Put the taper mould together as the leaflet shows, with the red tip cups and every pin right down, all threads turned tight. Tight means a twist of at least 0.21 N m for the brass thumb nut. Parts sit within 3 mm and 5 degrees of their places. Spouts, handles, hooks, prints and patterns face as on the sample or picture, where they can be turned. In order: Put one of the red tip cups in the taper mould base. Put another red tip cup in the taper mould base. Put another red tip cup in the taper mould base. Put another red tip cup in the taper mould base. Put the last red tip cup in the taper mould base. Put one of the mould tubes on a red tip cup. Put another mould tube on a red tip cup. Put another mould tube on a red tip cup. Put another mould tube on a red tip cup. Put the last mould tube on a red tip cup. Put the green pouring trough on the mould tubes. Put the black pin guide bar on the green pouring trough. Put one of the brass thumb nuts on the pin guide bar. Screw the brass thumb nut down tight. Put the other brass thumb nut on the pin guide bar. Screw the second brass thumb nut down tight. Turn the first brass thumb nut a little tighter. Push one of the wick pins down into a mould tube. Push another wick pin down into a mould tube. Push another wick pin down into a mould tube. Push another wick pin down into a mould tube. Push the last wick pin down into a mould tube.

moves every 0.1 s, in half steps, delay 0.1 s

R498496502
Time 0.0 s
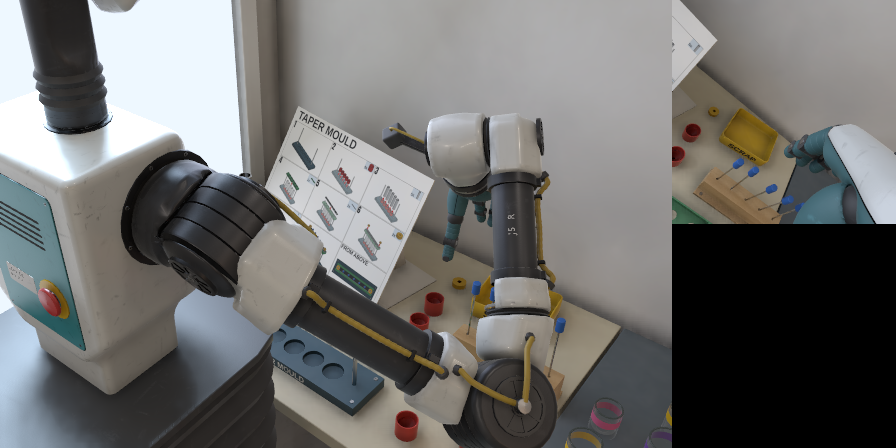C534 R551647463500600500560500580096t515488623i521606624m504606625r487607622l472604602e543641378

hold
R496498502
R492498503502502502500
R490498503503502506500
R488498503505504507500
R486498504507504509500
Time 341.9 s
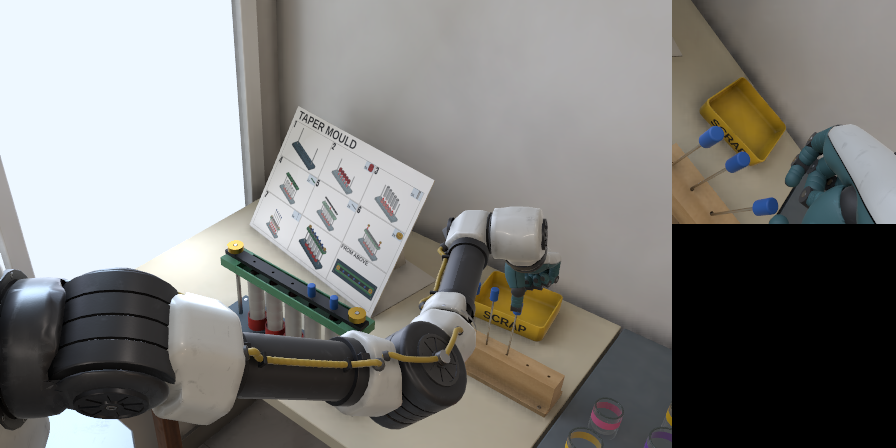C534 R580690475513599494542500591014t517527606i517568608m507544574r490540566l479539559e520641387

R498528498t500503500i500497500m499500500r499500500
R498516498t500501499i500498499
Rt500501500i500499500m500500501r500500501
Ri500498500m501500500r500501500
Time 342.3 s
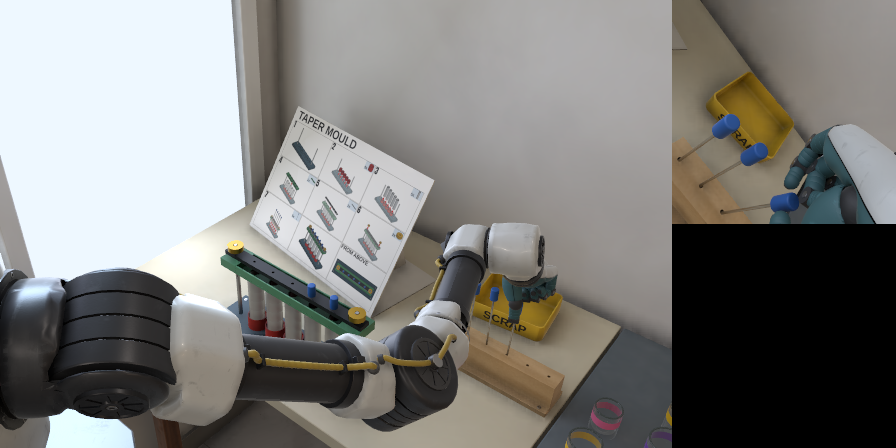C534 R580695475513599494542500591010t517529606i518565607m506544574r490540566l479539559e519643388

Rt500503501i500496501
Rt500504500i500495500
Rt500504500i500495500m499500501
Ri501495500
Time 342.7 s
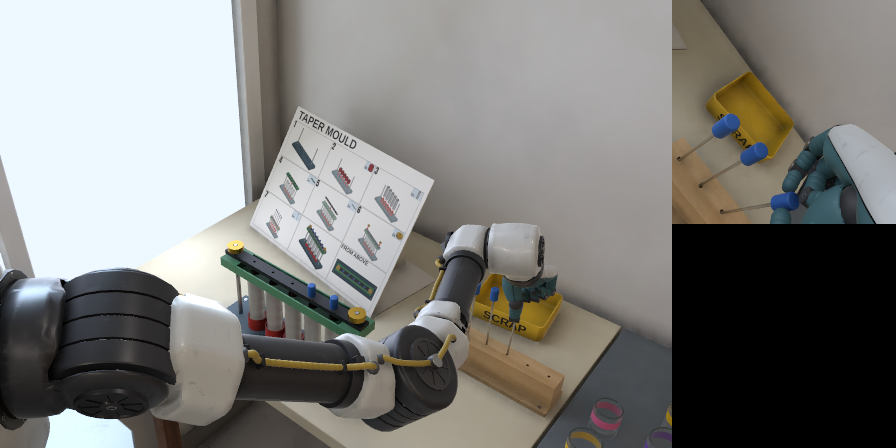C534 R580695475513599494542500591004t517533606i518560608m507543574r490541566l479539559e519643388

Rt500502500i500495500
Rt500499499i500498498m500500499
R496496496t501502498i501497497m500500497r500500497l500501498
Ri501497497l501500497
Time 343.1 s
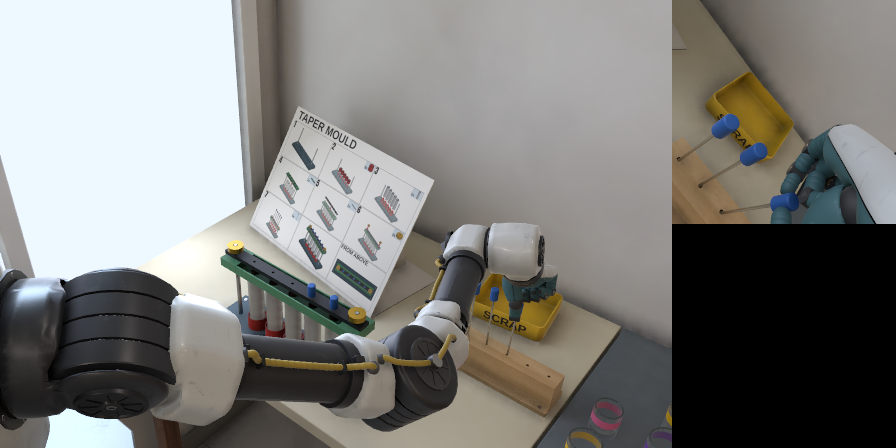C534 R580695475513599494542500591003t517532606i518558607m506543573r490541565l479539559e519643388

Rt501505498i501496498m500500497r500500497l501501497
Ri501495498m500500497r500500497l501501497
Rm500500497
Rm500500497r500500497l500500498
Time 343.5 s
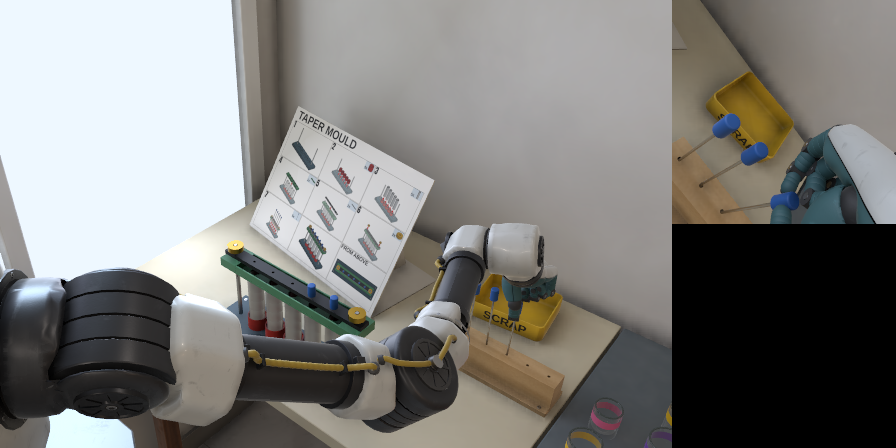C534 R580695475513599494542500591002t518534606i519558608m506543569r490541561l479540555e519643388

Rm500500497l500500498
Rm500500497r500501497l500500498
hold
Rm500500497r500501498l500501498
R498494496
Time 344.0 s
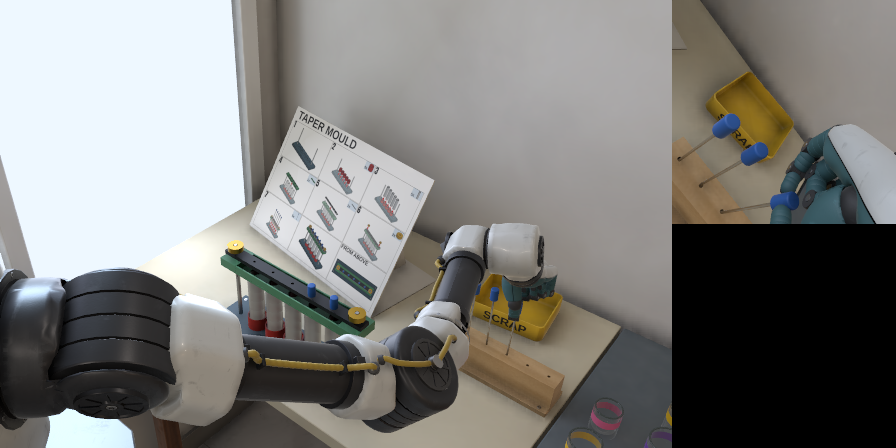C534 R580695475513599494542500591002t518534606i519558608m506543565r490541558l479540553e519643388

hold
Rm500501499r500501499l500501499
hold
hold
R496474496
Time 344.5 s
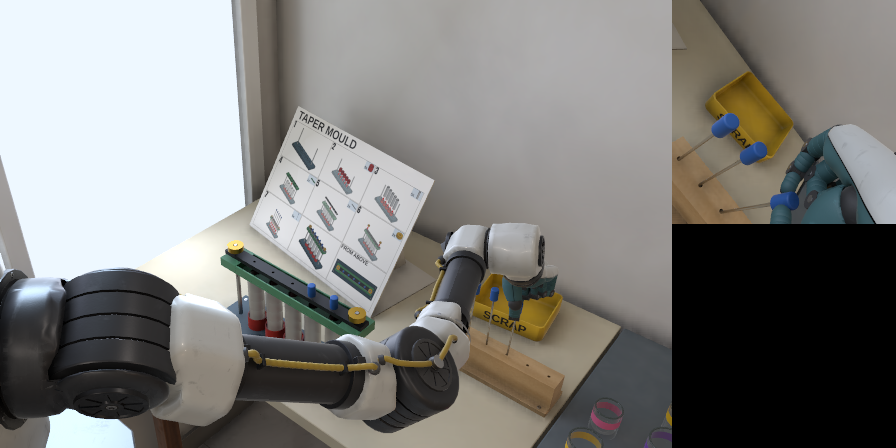C534 R580694474513599494542500591002t518534606i519558608m506544563r490542556l478542551e519643388

R496448496
R496416496
R488402497500502500500
R456412503500504500500
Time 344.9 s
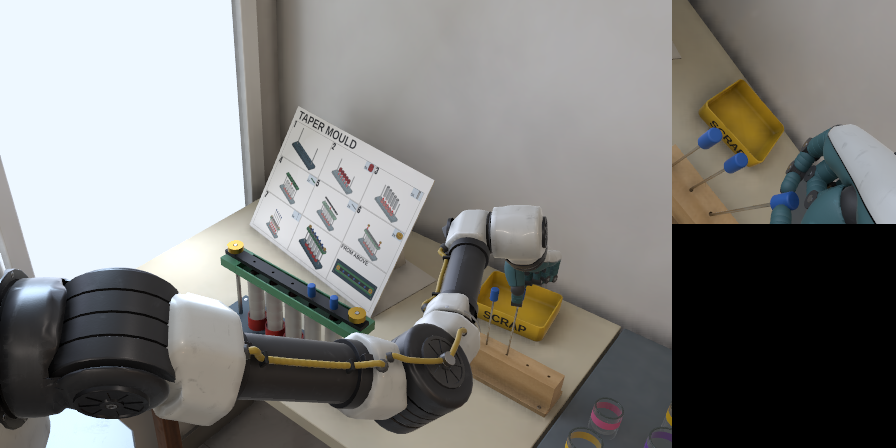C534 R580682474513599495543499590002t518534606i519558608m506544563r490542556l478542551e523638384

R421434509500506500500
R395454514498508500500i501494497m500501500r499501499
R389456517500510500500
R385458517500510500500
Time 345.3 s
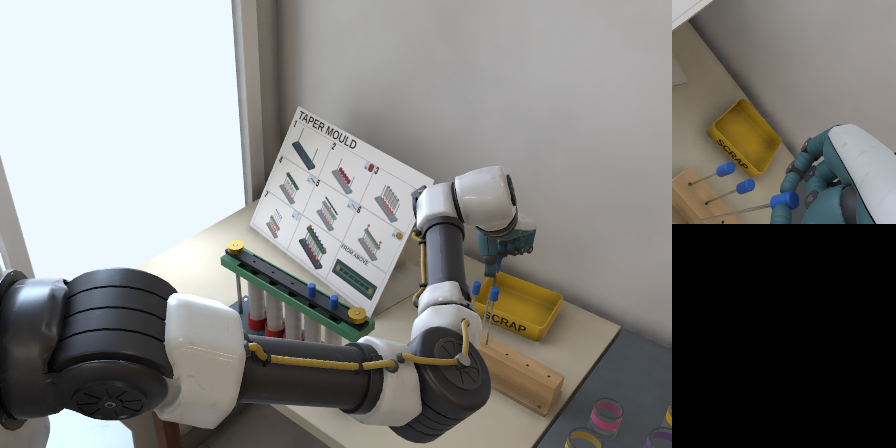C534 R563672477513599494547499588003t518534606i519558608m506545563r490543556l478542551e525638381

R389456515500508500500
R389454515498508500500
R389450517498508500500
R389450517500510500500
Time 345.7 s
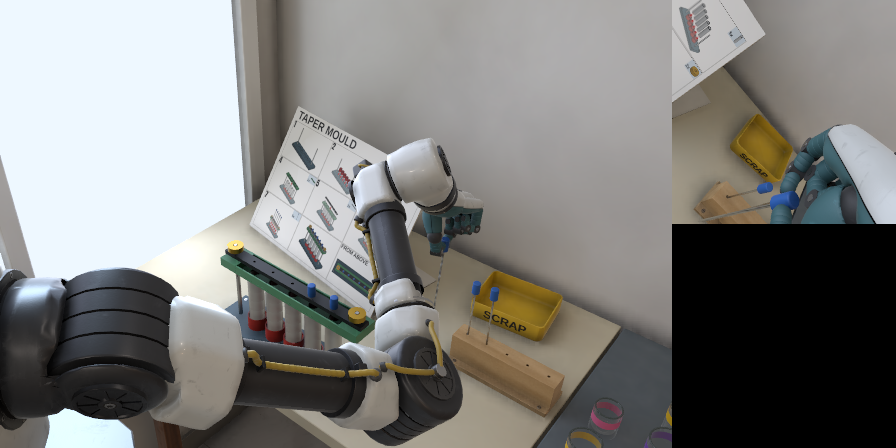C534 R542663480513599493552499585003t518534606i519558608m506545563r489543556l478542550e516647388

R391450516500508498500
R391452516498508498500
R389450517498508498500
R389454517498510500500
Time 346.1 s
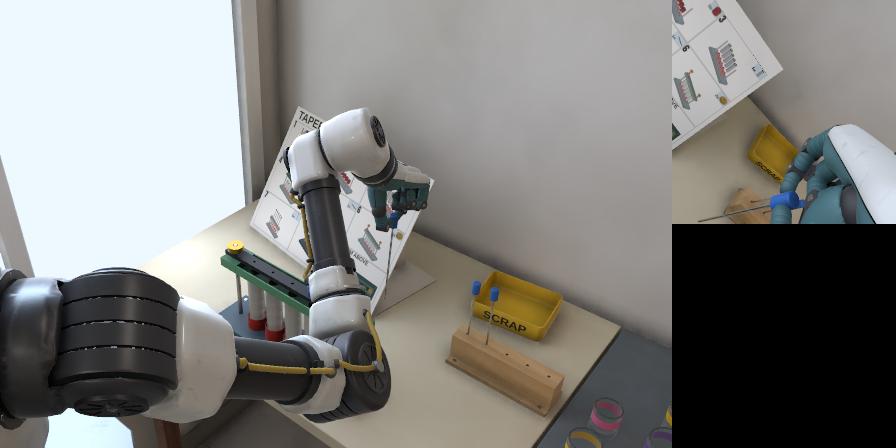C534 R521654483513599492557499582003t518534606i519558608m506545563r489543556l478542550e497655403

R389458515500510500500
R393472514500508500500
R399484514500508498500
R413496510
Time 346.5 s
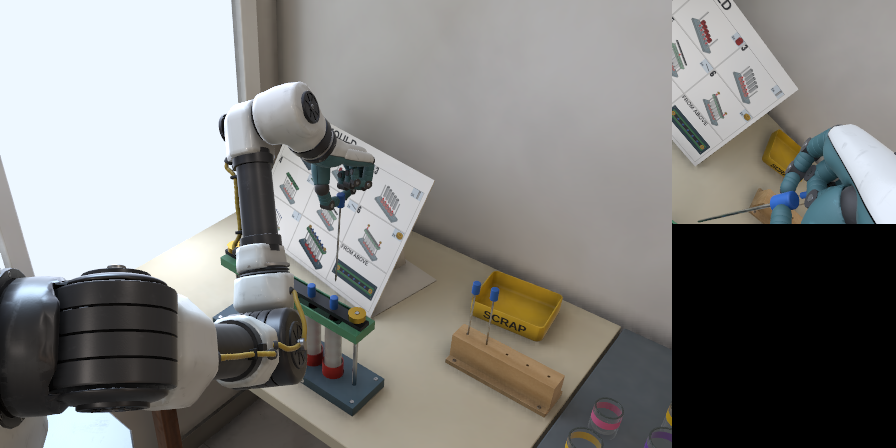C534 R501649486513599491562499578003t518534606i519558608m506545563r489543556l478542550e473657415

R424500509500506498500
R444504506
R462506504500504500500
R478508500
